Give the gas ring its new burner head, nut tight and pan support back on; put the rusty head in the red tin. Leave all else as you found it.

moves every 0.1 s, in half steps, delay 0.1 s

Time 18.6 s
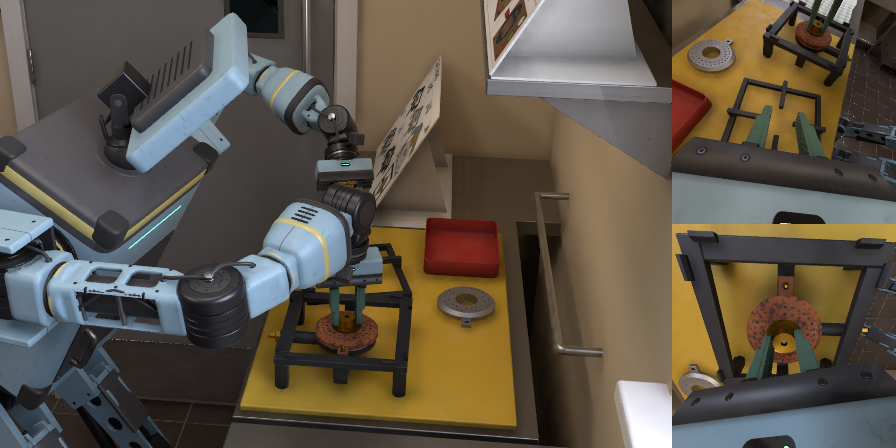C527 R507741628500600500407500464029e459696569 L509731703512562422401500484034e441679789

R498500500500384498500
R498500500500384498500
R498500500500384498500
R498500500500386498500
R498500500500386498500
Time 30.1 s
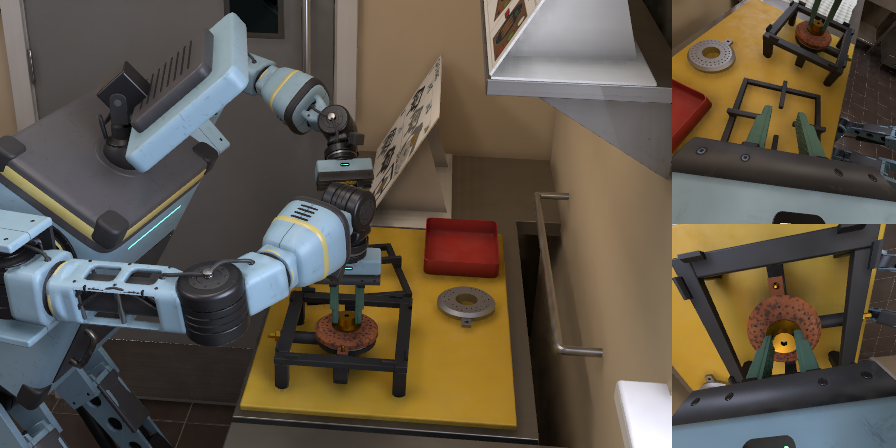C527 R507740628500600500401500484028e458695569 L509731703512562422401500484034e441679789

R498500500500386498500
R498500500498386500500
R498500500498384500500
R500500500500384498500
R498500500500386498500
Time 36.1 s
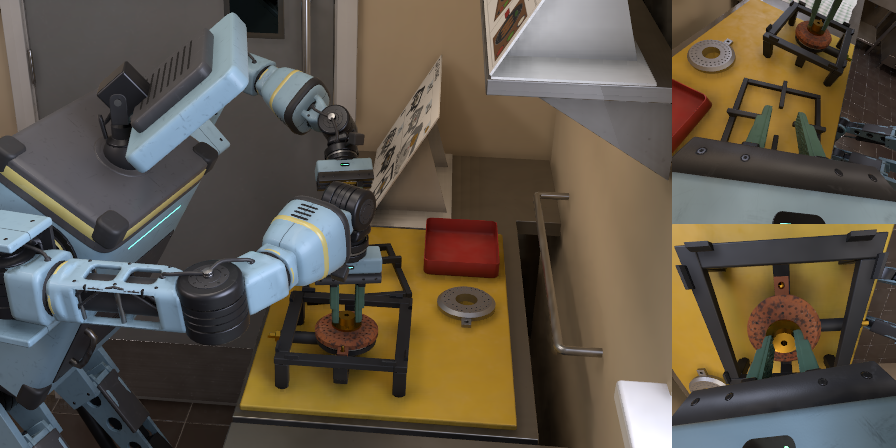C527 R507740628500600500404500472028e458694569 L509731703512562422401500484034e441679789

R498500500500386498500
R500500500498386498500
R500500500498384498500
R500500500500384498500
R500500498500386498500
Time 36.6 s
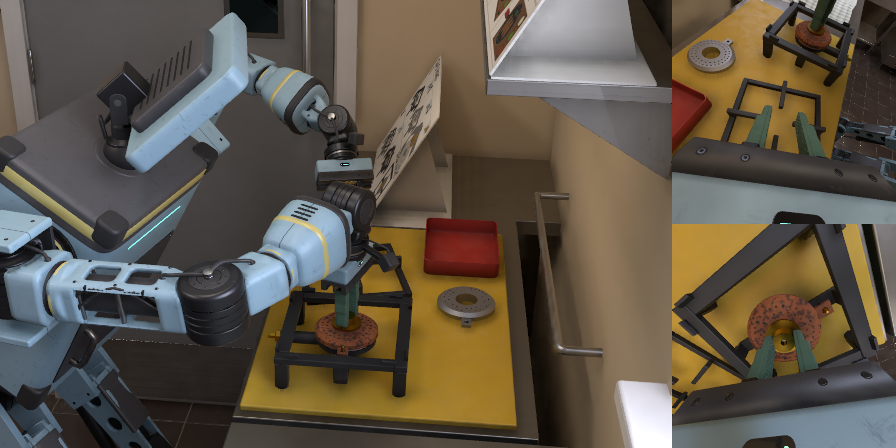C527 R507740628500600500479500402027e458695569 L509731703512562422401500484034e441679789

R500500498500386498500
R500500498500386498500
R500500498500386498500
R500500498500386498500
R500500498500386498500
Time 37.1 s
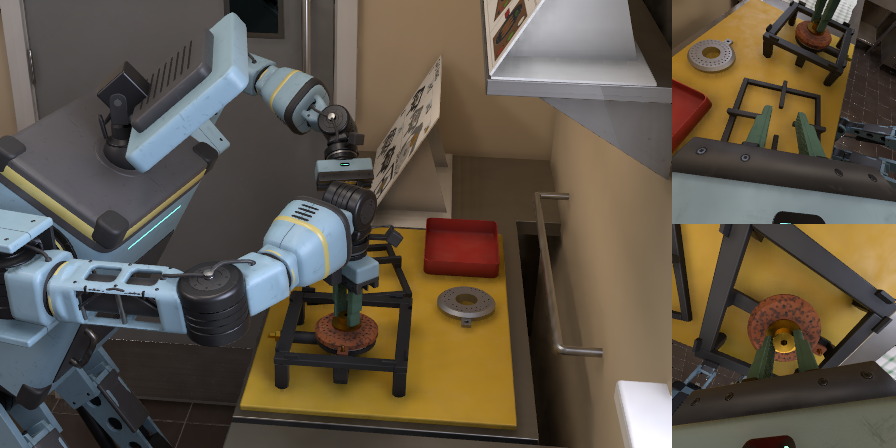C527 R507740628499600500575501434027e459695569 L509731703512562422401500484034e441679789

R500500498500386498500
R500500498500386498500
R500500498500386498500
R500500498500386498500
R500500498500386496500
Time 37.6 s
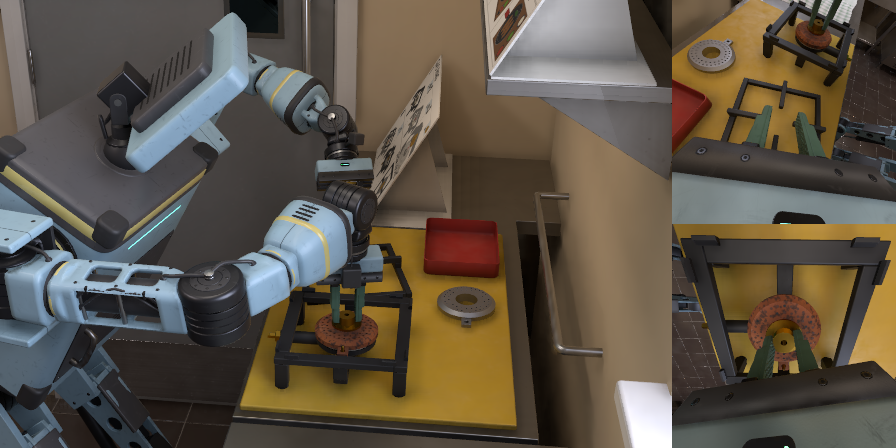C527 R507740628499600500594501535027e459695570 L509731703512562422401500484034e441679789

R500500498500386496500
R500498498500386498500
R500498498500386498500
R500498498500386498500
R500498498500386498500
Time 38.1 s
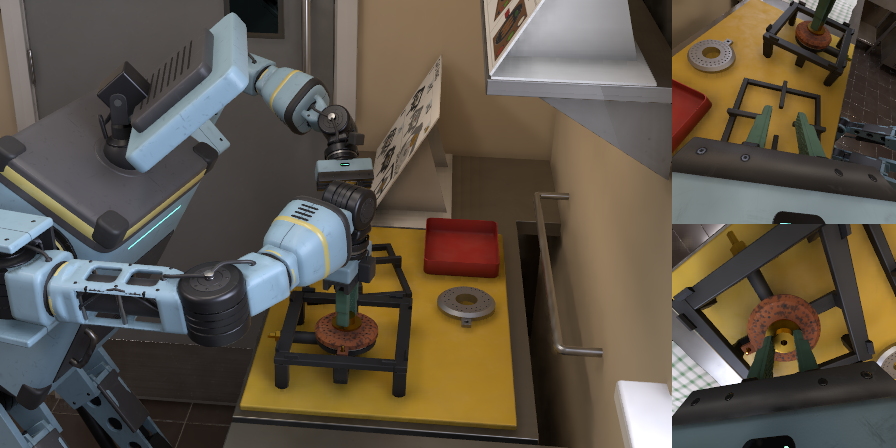C527 R507740628500600499515501599027e459696570 L509731703512562422401500484034e441679789

R500498498500386498500
R500498498500400498500
R500498498500442498500
hold
hold
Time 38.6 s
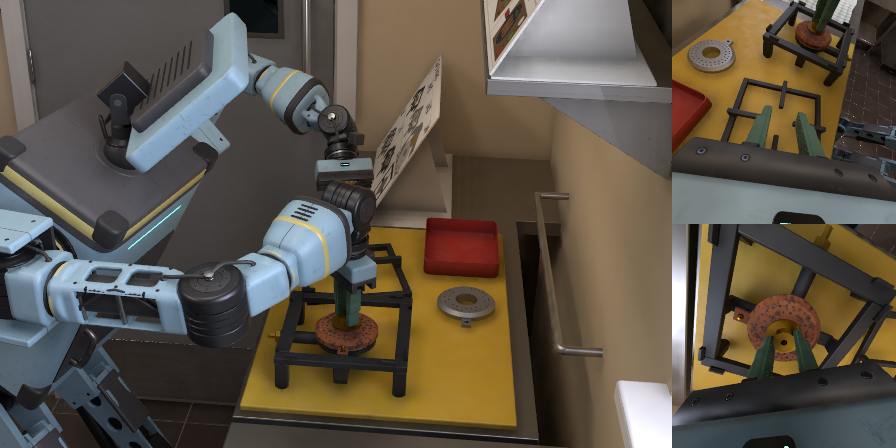C527 R507740628500600500449500586027e459696569 L509731703512562422401500484034e441679789

R500498498500502500522
R500496498500508500500
R500496498502548500500
R500500500502592500500
R500502500500610500500
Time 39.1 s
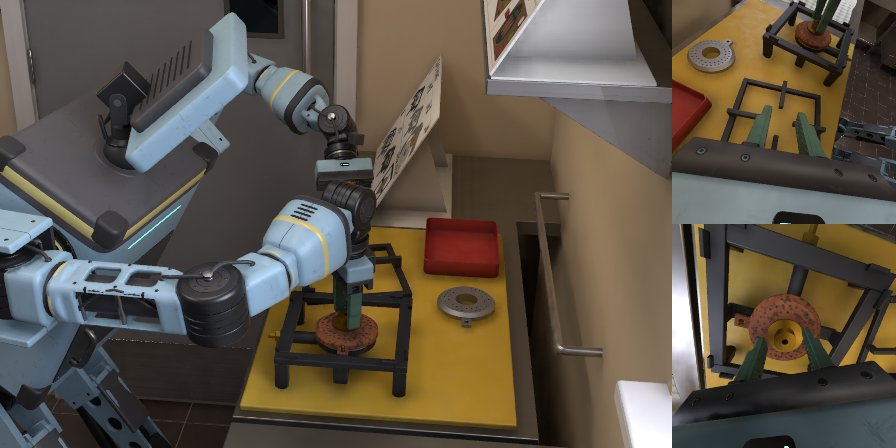C527 R507739628500600500482500598049e458696569 L509731703512562422401500484034e441679789

R500500500500614500500
R500500502500614500500
R500500502500614502500
R500500500500614502500
R500500500500614500500
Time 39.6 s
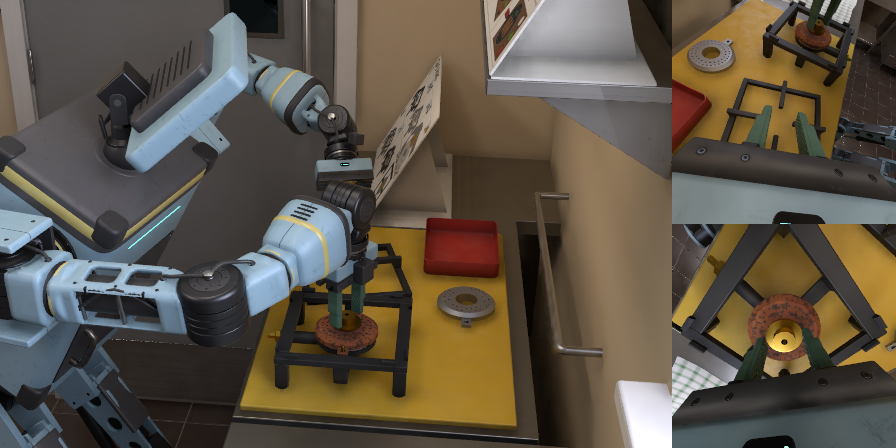C527 R507739628500600500577501564049e459695570 L509731703512562422401500484034e441679789

R500500500502614500500
R500500500502614500500
R500500500500614502500
R500500500500614502500
R500500500500614500500
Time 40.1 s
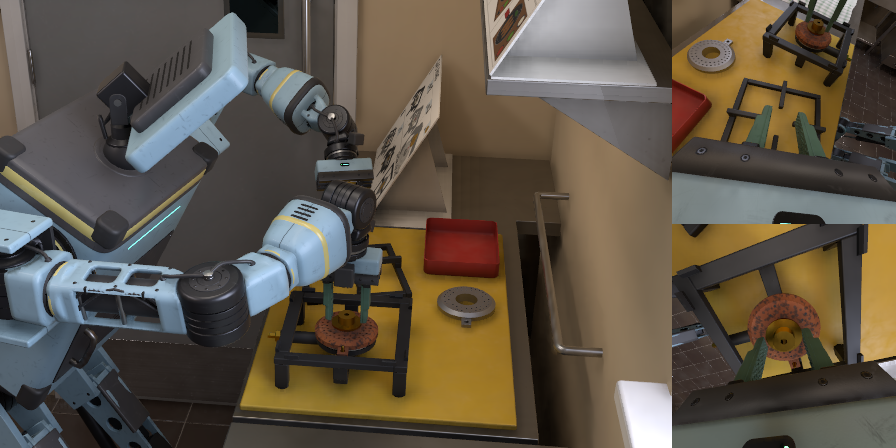C527 R507739628499600500593500463049e459695569 L509731703512562422401500484034e441679789

R500500500500614500500
R500500500500614500500
R500500500500614500500
R500500500502614500500
R500500500502614502500
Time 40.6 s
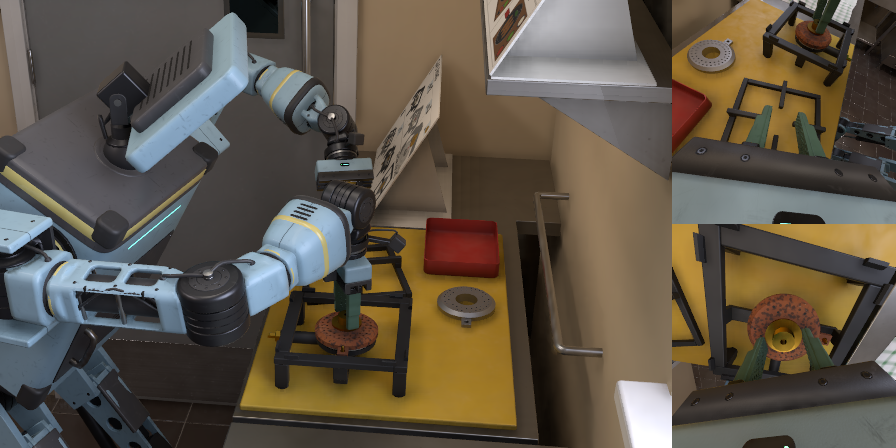C527 R507739628500600500513500401049e458695569 L509731703512562422401500484034e441679789

R500500500500614502500
R500502502500614502500
R500500500500614500500
R500500500500614500500
R500500500500614500500e498492498
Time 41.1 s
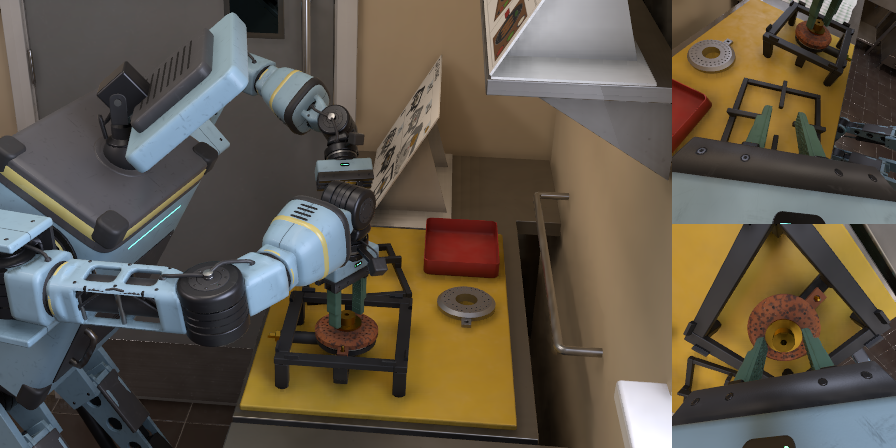C527 R507739628500600500419500441049e458695569 L509731703512562422401500484034e441679789

R500500500502614502500
R498500500502612502460
R498502500500576502460
R500502500500528500460
R502502500500468500468
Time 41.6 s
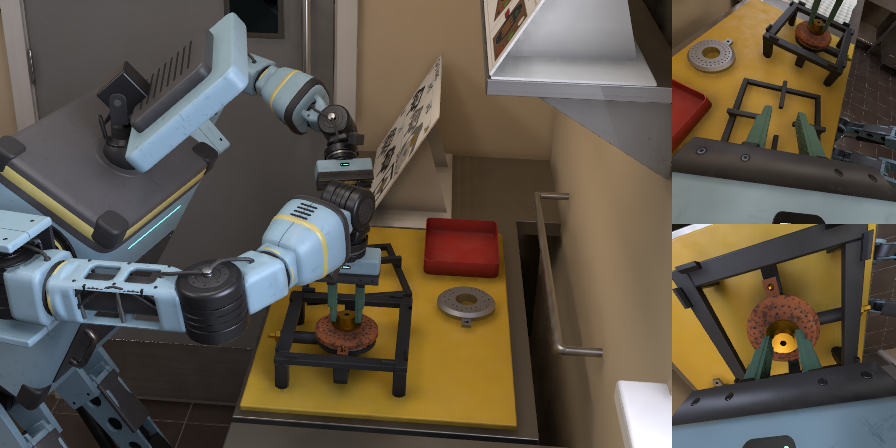C527 R507740628500600500401500513028e458694569 L509731703512562422401500484034e441679789

R500500500500416500500
R500500500500390498500
R498500500498386498500
R498500500498386498500
R498500500500384500500
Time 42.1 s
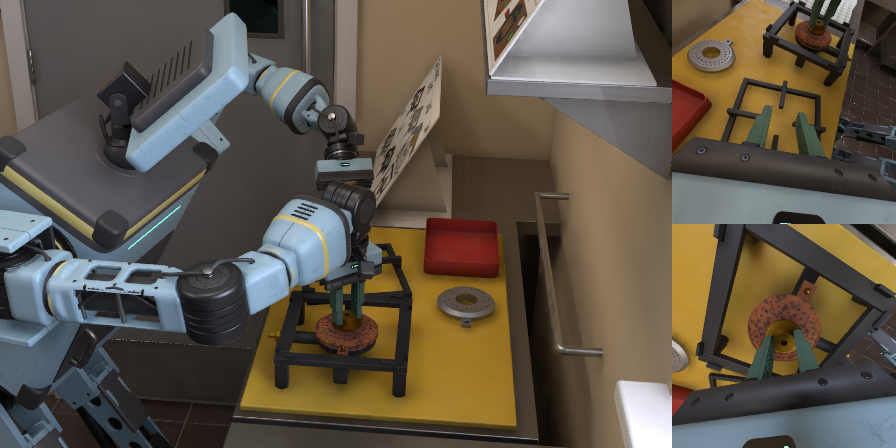C527 R507740628500600500430500428028e458694569 L509731703512562422401500484034e441679789

R500500500500384500500
R500500500500386500500
R500500498500386498500
R500500498500386498500
R500500498500386498500
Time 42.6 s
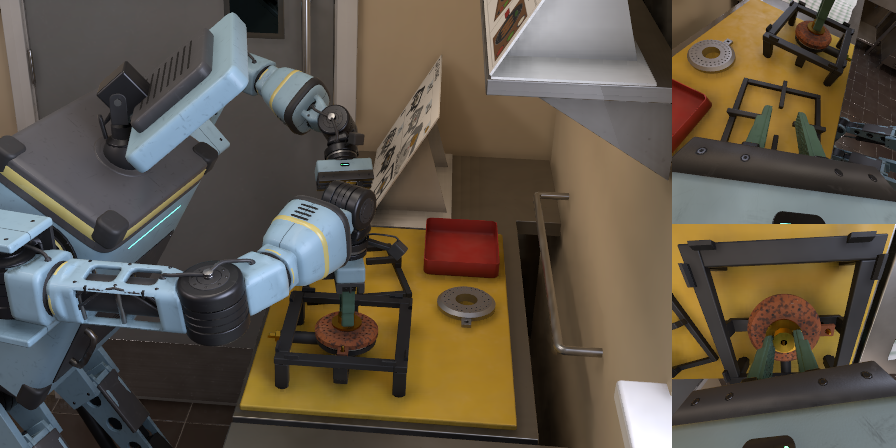C527 R507740628500600500530500405027e458695569 L509731703512562422401500484034e441679789

R500500498500386498500
R500500500500386498500
R500498498500386498500
R500498498500386498500
R500496498500386498500
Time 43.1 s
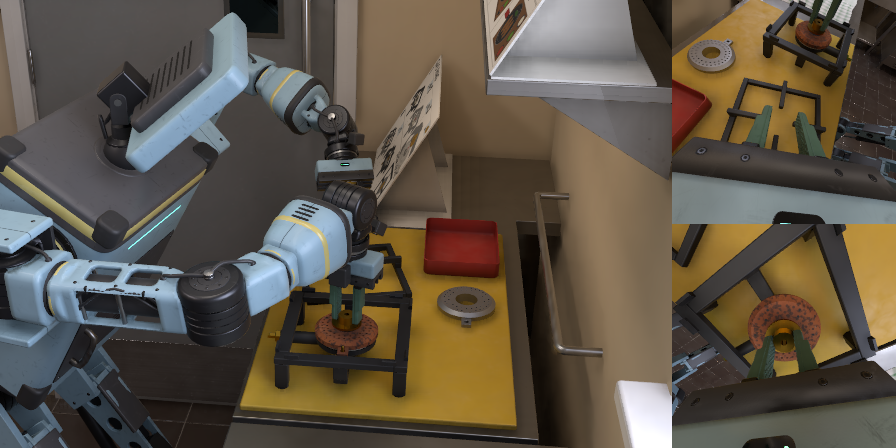C527 R507740628499600500598501480027e459695569 L509731703512562422401500484034e441679789

R500496498500386498500
R500494498500384496500
R500494498500384496500
R500494500500386498500
R500498500498386500500
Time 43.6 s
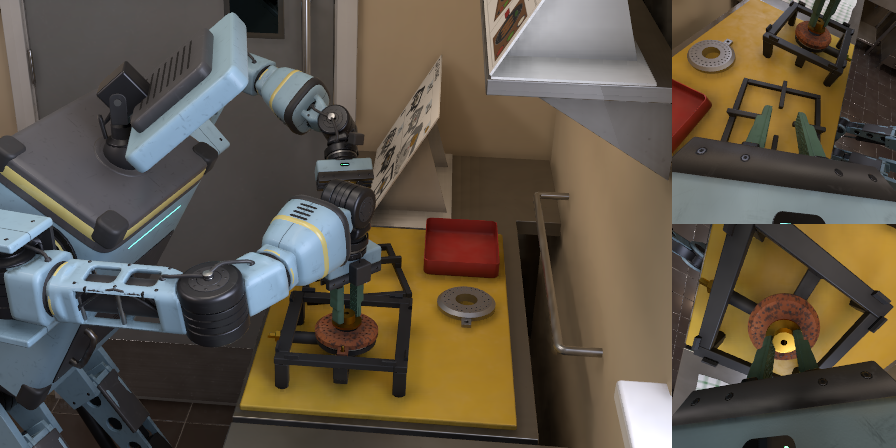C527 R507739628500600500564500577027e458695569 L509730703512562422401500484034e441679789

R500498500498386500500
R500500500500388498500
R500498500500420500500
R500498500500466500500
R500496500500492500500
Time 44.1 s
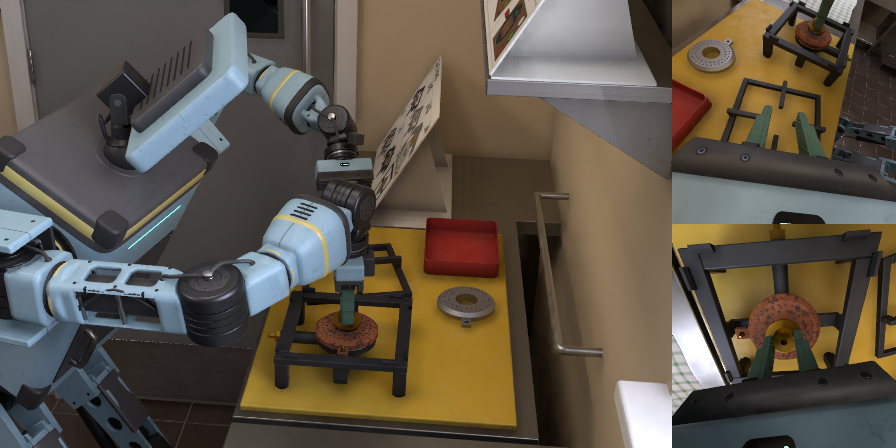C527 R507738628500600500491500600027e459695569 L509731703512562422401500484034e441679789

R500496500
hold
R500498500
hold
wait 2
R500484500
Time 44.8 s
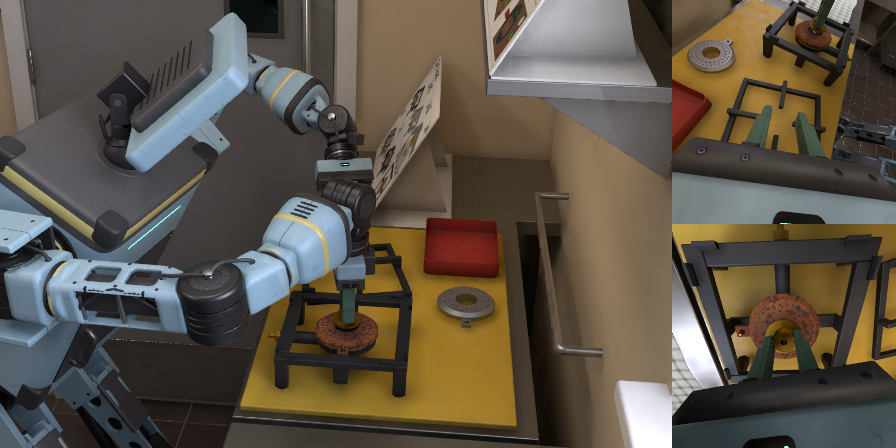C527 R507738628500600500491500600027e459695569 L509731703512562422401500484034e441679789

R500468498
R500452496500500498500
R501442488503500494500 L498500496502500500478
R506454458509500485500 L500502480506498503500
R510472431516500477500 L500502458514496505500
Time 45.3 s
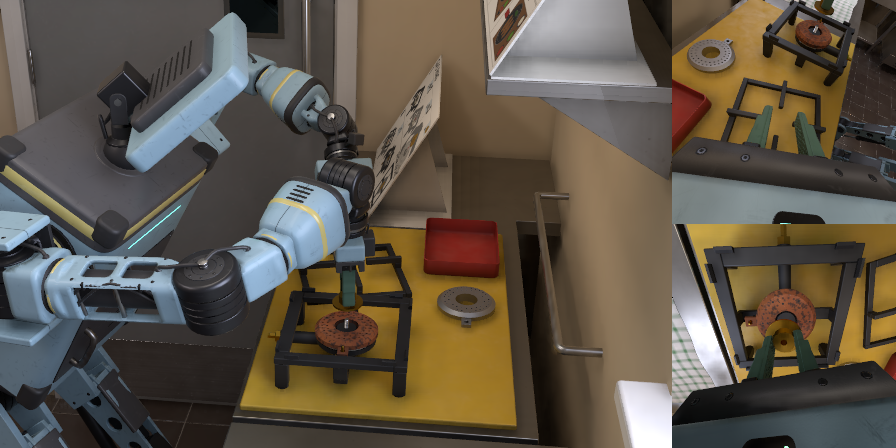C527 R508726624506600503490498600027e457690565 L509731702512563423401500484018e443679789

R511490421518500475500 L499502440520496506500
R510494427518500475500 L496502429522496506500e569542488
R509498441514500479500 L496502433522496506500e581594489
R508498455509502483500 L501502446518494506500
R507498462509500487500 L504502458514492505500
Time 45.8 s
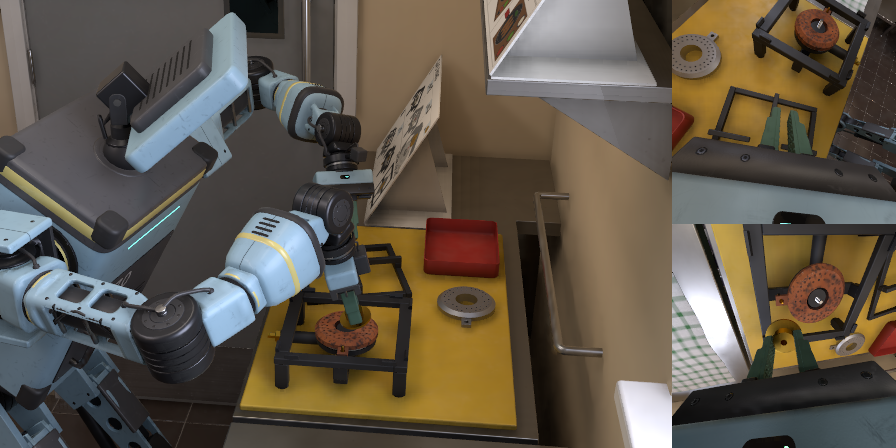C527 R510725607526595517489486598027e446695543 L509731685511577437402498480012e462696785

R505498464509500489500 L501502460514492505500
R503496464507500489500 L500500458514494503500
R505498460509500485500 L498502450518496504500
R507496446512500481500 L496502433524496506500
R508496430516500477500 L495502415527494508500
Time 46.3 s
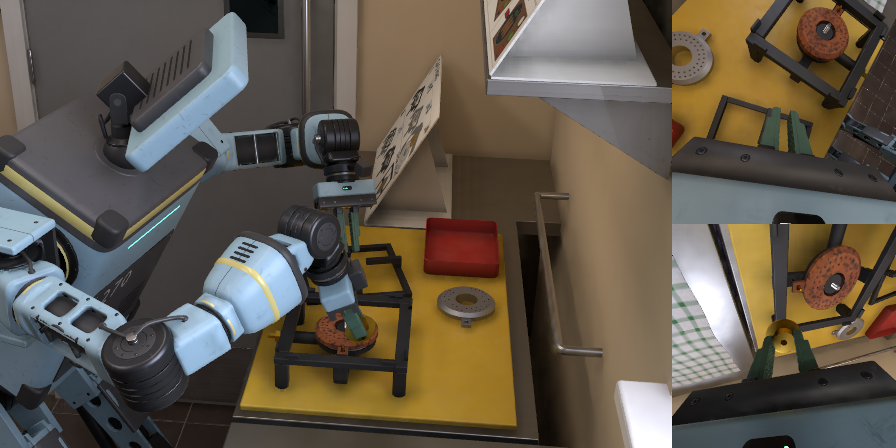C527 R512724596538589525486478597027e437700533 L509732673511586450404497474012e484722765

R511494419518500473500 L496502403531492509500e601504350
R511494415519500469500 L495500397535492509500e591462353
R509492416519502469500 L493498397537492509500e574430358
R506494424518500473500 L493498399535490509500e554416364
R505494440514500479500 L496500403533490509500e535412375
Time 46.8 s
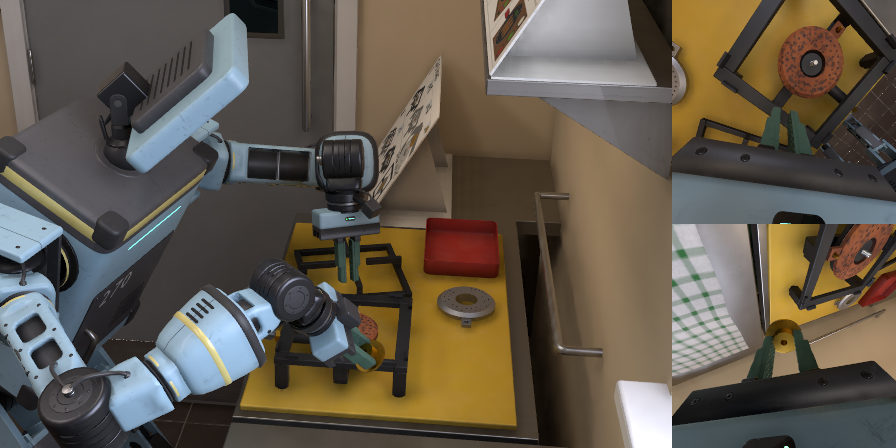C527 R515723574559571540479466592027e418710520 L508732645505598480406498465012e507711726

R506496458509500485500 L498500411531492509500e518412383
R504496478505500492500 L498498432524494506500e504428404
L498498452516496503500e497450438
L498500476e497472466
L499500492e499490490
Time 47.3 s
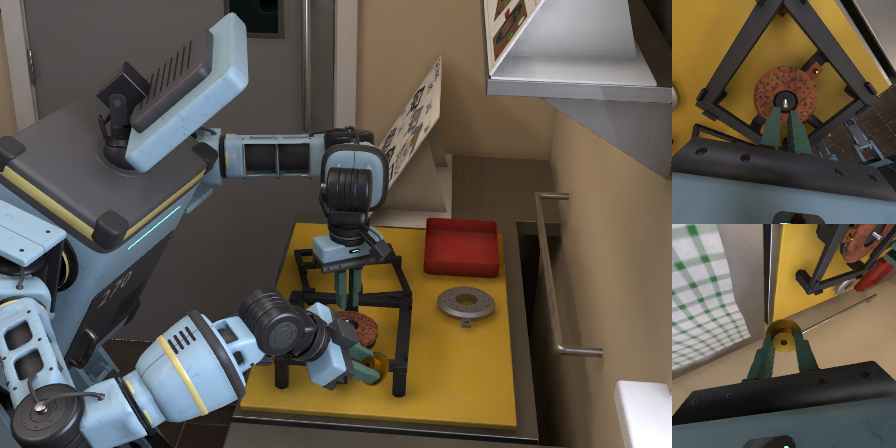C527 R515722568563565543477463590027e413712518 L507732629500600500408500460012e508695703

L500500500500500500500
hold
hold
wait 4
R498500502
hold
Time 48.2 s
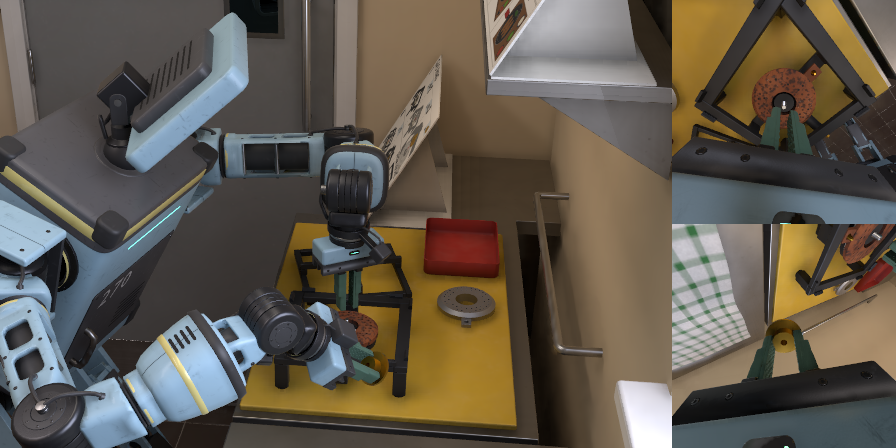C527 R515722569563565543477463590027e413712518 L507732629500600500408500460012e508694703

hold
hold
L500518500e500494504
L500536500e501498512
L500540502e501504510
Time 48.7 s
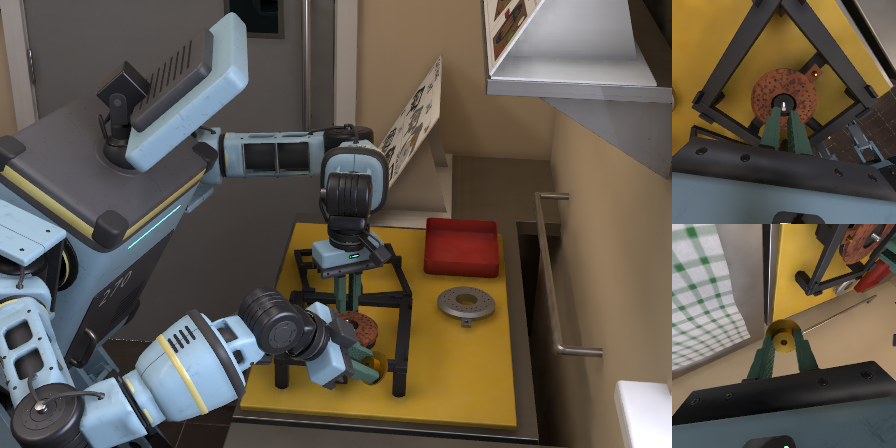C527 R515722569563565543477463590027e413712518 L507736629500600500408500460012e508694704

L500534502
R500496500500500498500 L500526500
L498526500
L498514500
L500504500500500500523
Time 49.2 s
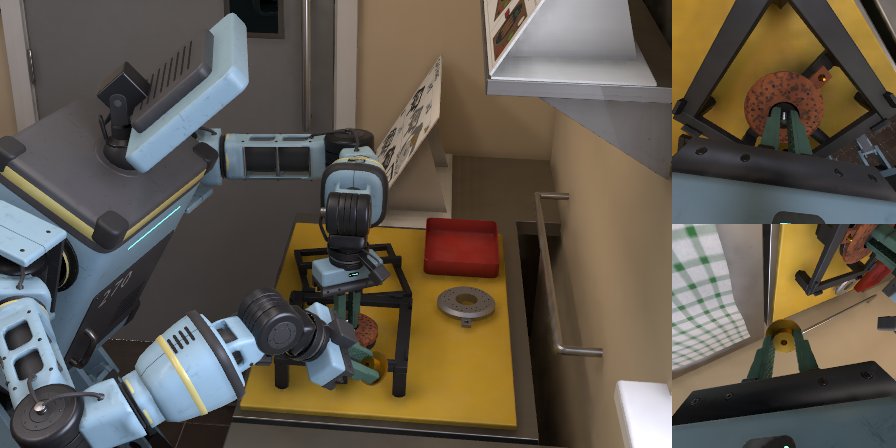C527 R515722569564564543477463590027e413712518 L507742629500600500408500460012e509697705

L500502500
hold
hold
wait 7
L500484498
L500464500
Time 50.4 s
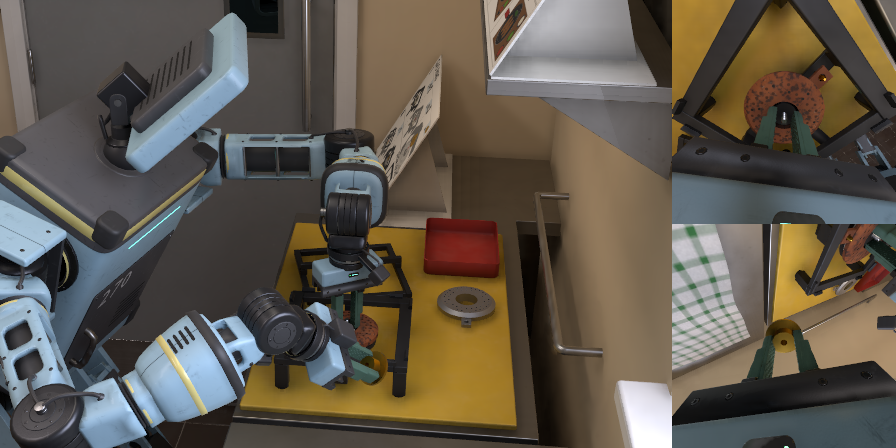C527 R515722569564564543477463590027e413712518 L507742629500600500409500460021e509696705

L502440500
L505432508
L523448536
L544472568
L557488587498498500500
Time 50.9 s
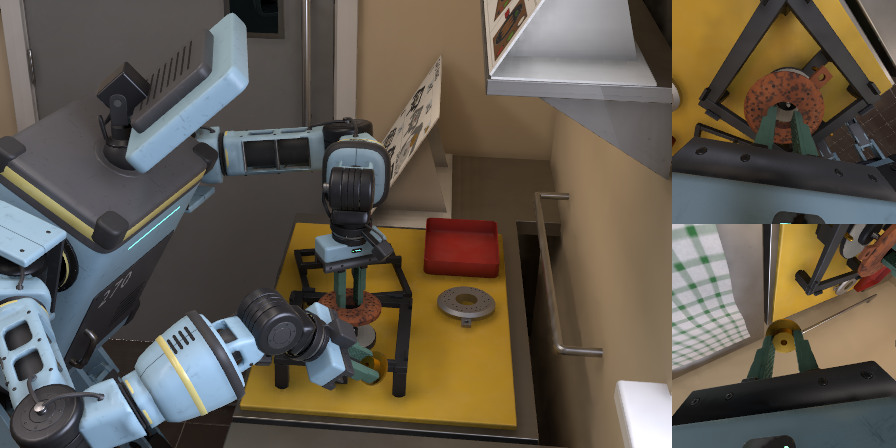C527 R515722568564564543477463590027e413712518 L511730634500600501408500460022e508691711

L559494589
L557496587
L557496587
L557496587e484500569
L557498589e483498563
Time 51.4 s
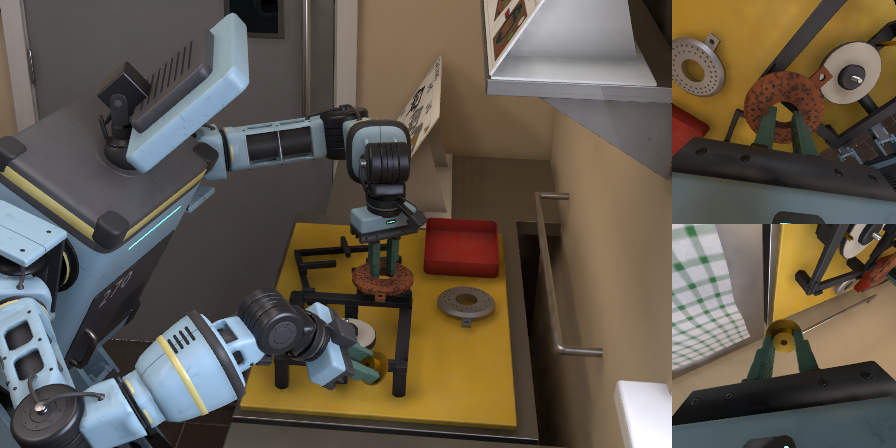C527 R515722569564564543477463590027e413712518 L526730658500600499409500459022e505693732

L555500587e481500559
L555504587502498500500
L557504587
L557506587
L555508587
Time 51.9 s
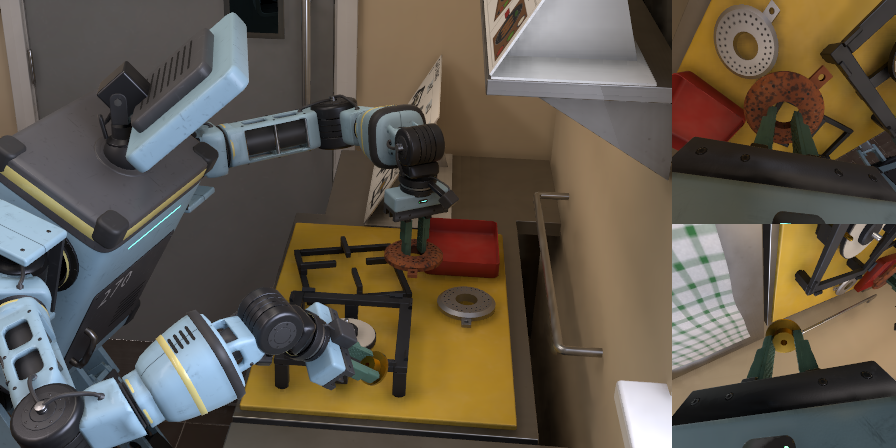C527 R515722569564564543477463590027e413712518 L542732682500600500409500459022e501695746

L555510587
L555508587
L555508585
L555510585
L555510585
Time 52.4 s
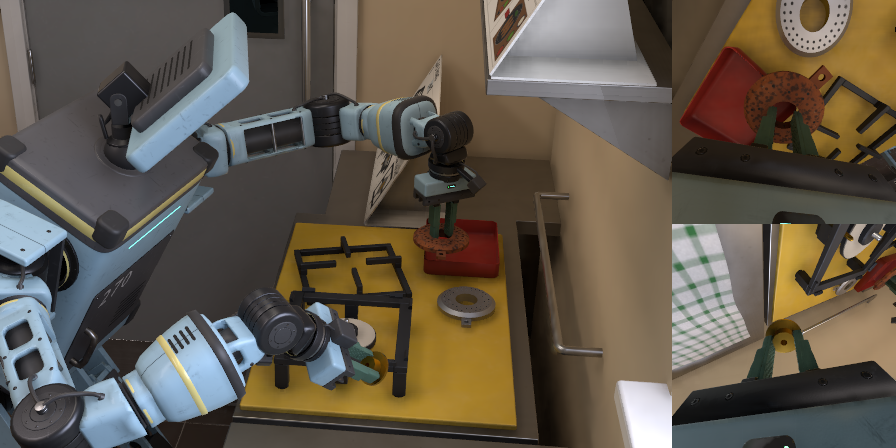C527 R515722569564564543477464590027e413712518 L557736706500600500409500459022e497697752

L551508579500498500500
L544506568
L532504551
L521500534
L511496515
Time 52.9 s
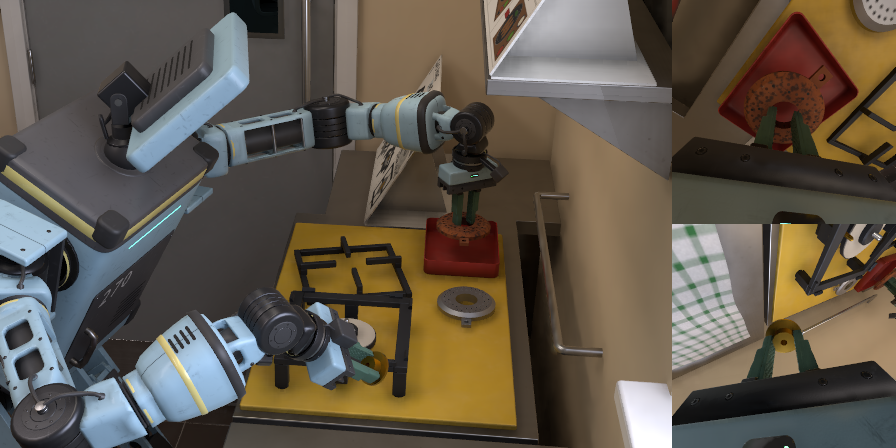C527 R515722569564564543477464590027e413712518 L569740724499600500409499458022e498698751

hold
hold
hold
hold
hold
hold
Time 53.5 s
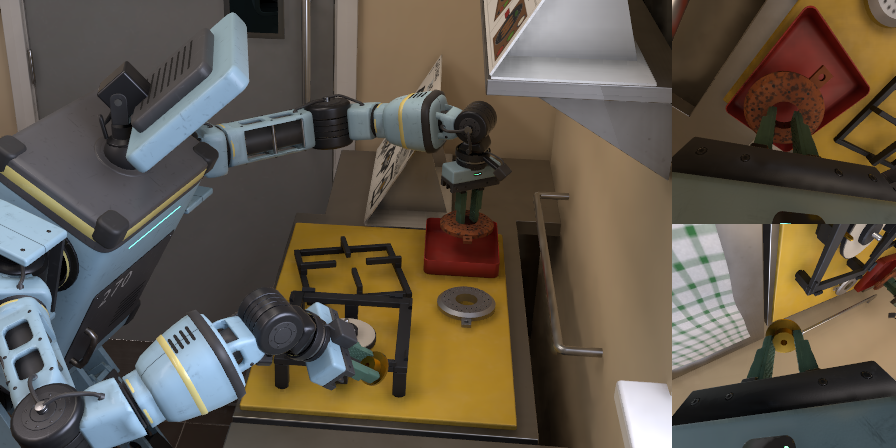C527 R515722569564564543477463590027e413712518 L570740725500600500409500458022e498698751

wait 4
L494512496
L489532493500502500500e491510513
L488546495e495512512
L494544499
L498536500
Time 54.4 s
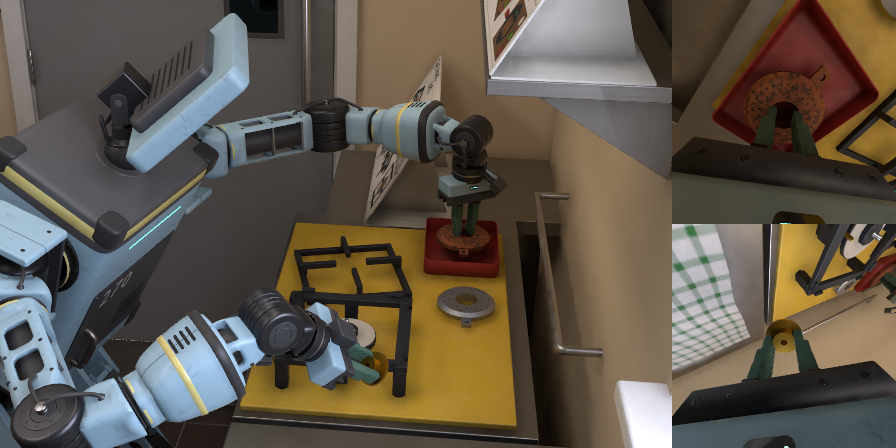C527 R515723569564564543477463590027e413713518 L568750724500600500409500459022e497701753

L498524500
L498510500
hold
hold
hold
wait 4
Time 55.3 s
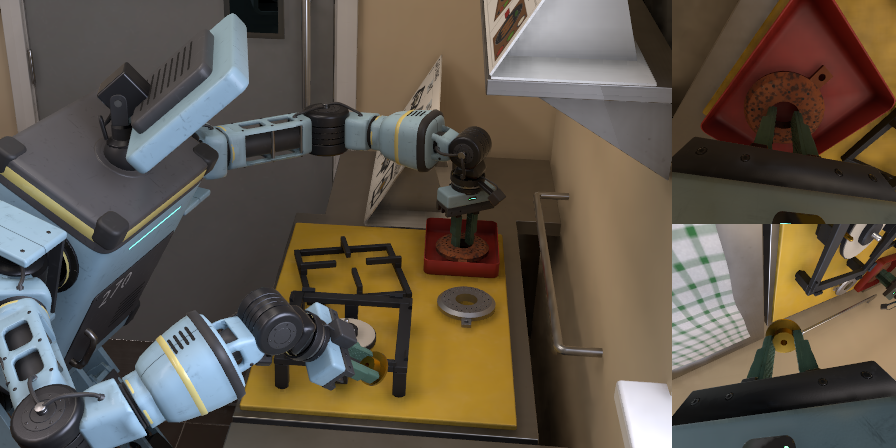C527 R515722569564564543477463590027e413713518 L568753724500600500409500458022e497702753

hold
hold
L498502500500500500490
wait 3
L500492502
L500474500
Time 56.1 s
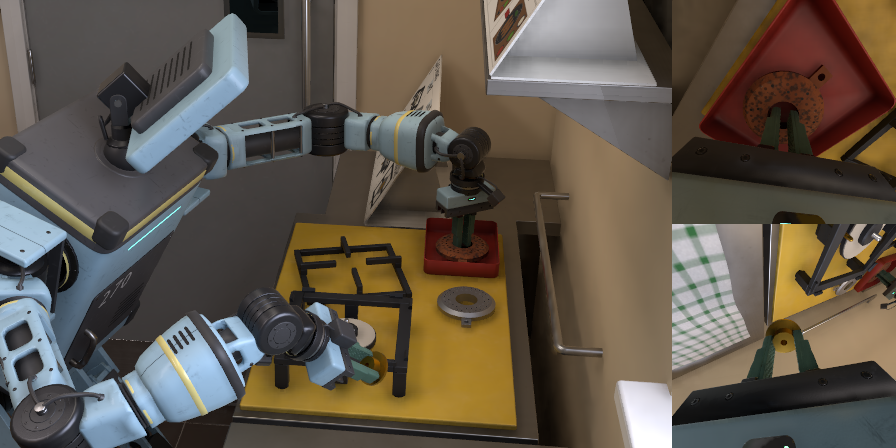C527 R515722569564564543477463590027e413713518 L568753724500600500409500458012e497702753

L500454496
L500434482
L497434460500496500500
L496460425500492500500
L494490401500490500500
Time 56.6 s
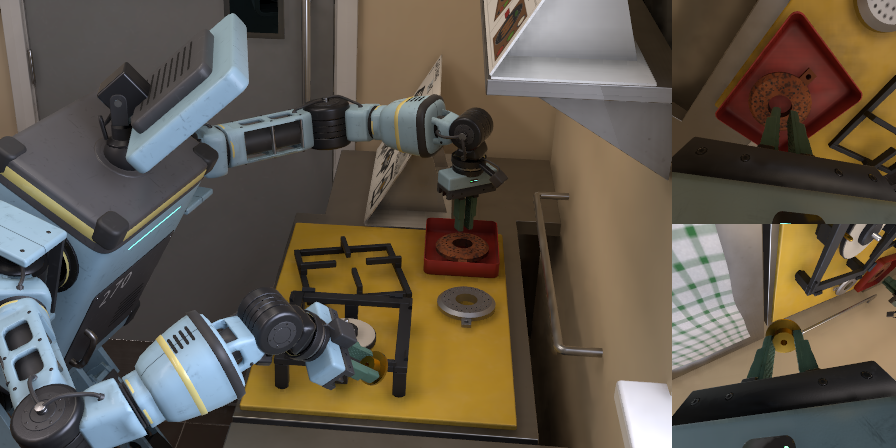C527 R515722569564564543477464590027e413713518 L568739718500600500410500457012e499697749

L493506391500490500500
L493510391500490500500
L493508391500490500500
L495508395500488500500e522498432
L494508401500490500500e518494433
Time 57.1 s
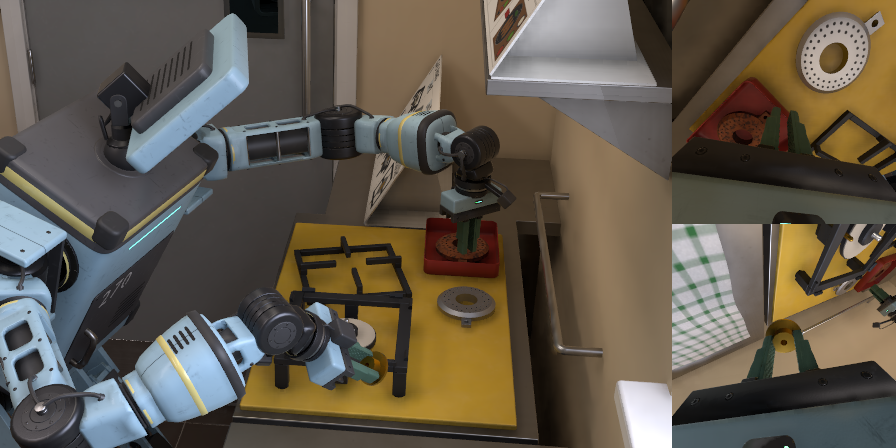C527 R515722569564564543477464590027e413712518 L566741689500600500415500448012e506698732

L495506413500492500500
L495506435500494500500
L497502460498496500500
L500502482
L500500496
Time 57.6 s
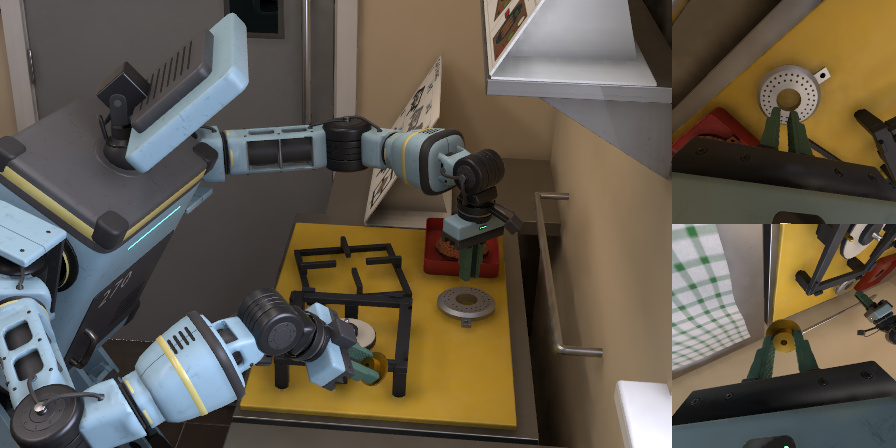C527 R515722569564564543477463590027e413712518 L565742671499600500418500443012e508697721

hold
hold
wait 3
L498508500500506500500
L496520498500514500500
L496528498500520500500
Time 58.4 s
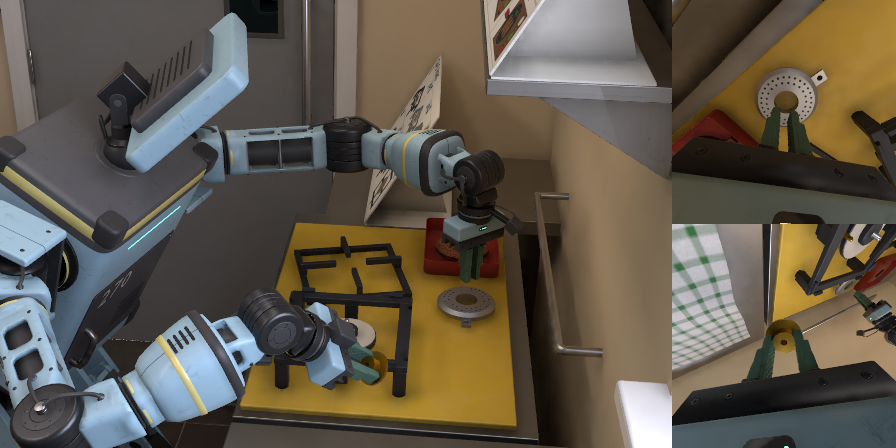C527 R515722569564564543477463590027e413712518 L565743671500600500416500446012e508698722

L496532498500524500500
L498532498500520500500
L498528498500512500500
L498526498
L498524500
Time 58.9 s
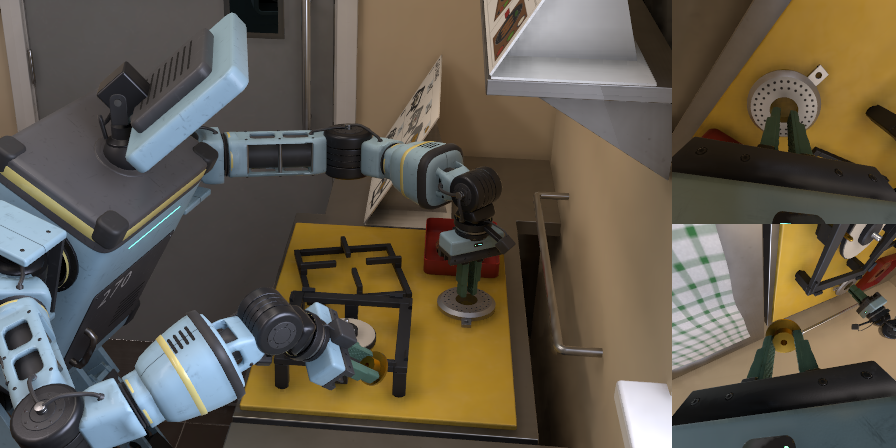C527 R515722569564564543477463590027e413712518 L564751670500600500408500460012e508702722

L500514502
L500504500500500500523
hold
L500498500
hold
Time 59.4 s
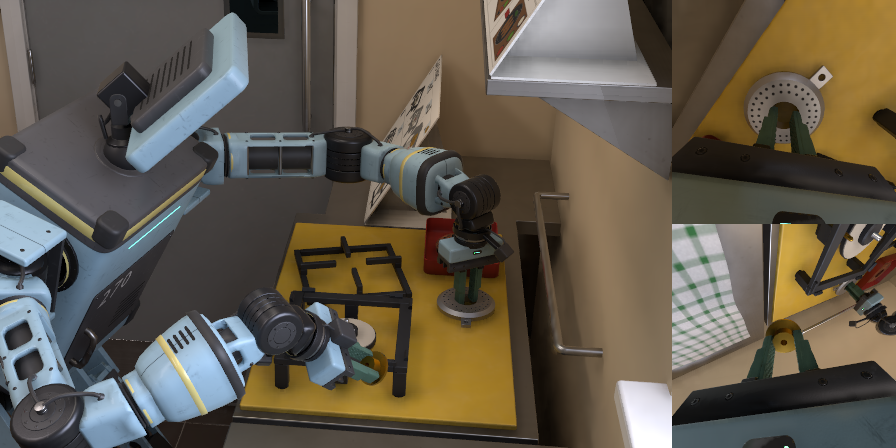C527 R515722569564564543477464590027e413712518 L564754670500600500408500460021e508703722

hold
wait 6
L500478498
L500454498
L500420498
L494402496
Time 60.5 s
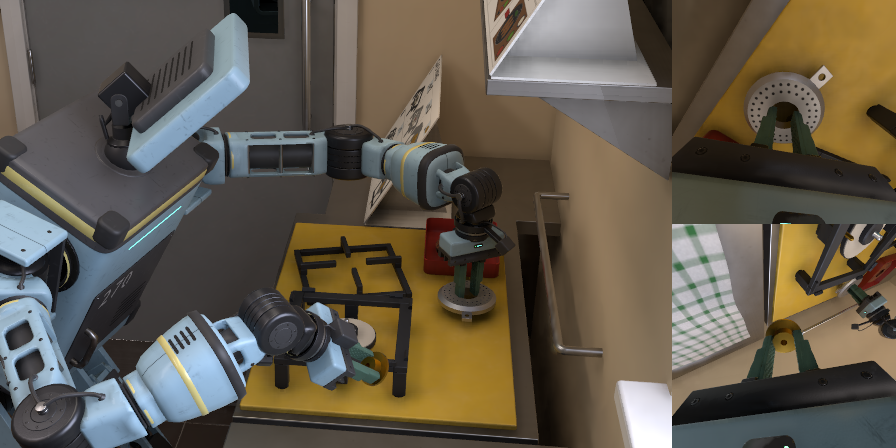C527 R516723569564564543477463590027e413712518 L564746670499600500408500460022e508699722

L473404482
L451422464
L428454448
L415482439
L409498436
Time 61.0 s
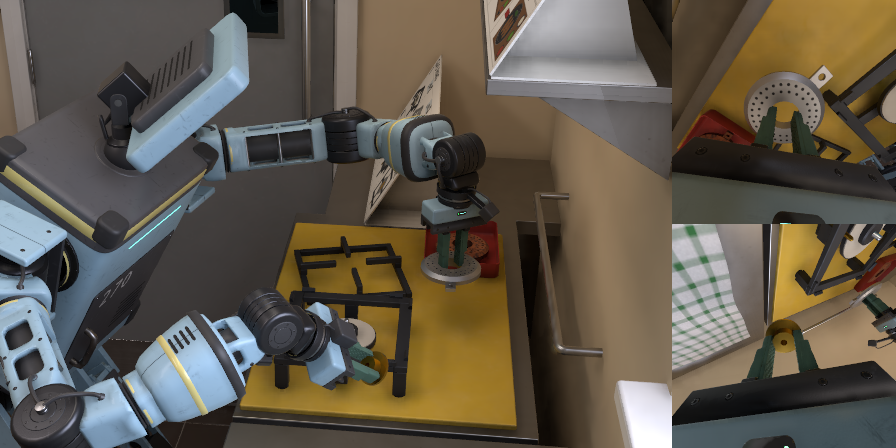C527 R515722569564564543477463590027e413712518 L550731660500600500408500460022e508693722

L409500436
L407500436e502498482
L407500434e503492470
L407498434
L407500434
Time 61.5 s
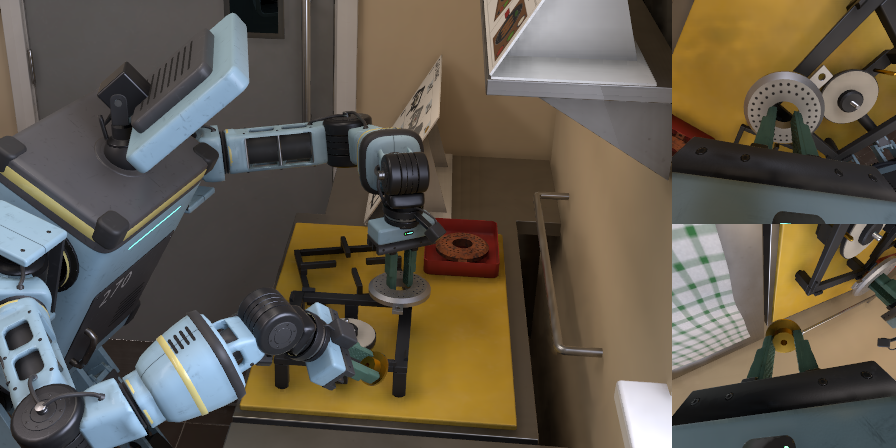C527 R515722569564564543477463590027e413712518 L525732642500600500408500460022e508693715

L415500439
L424498445
L441498459
L458498472
L479496488
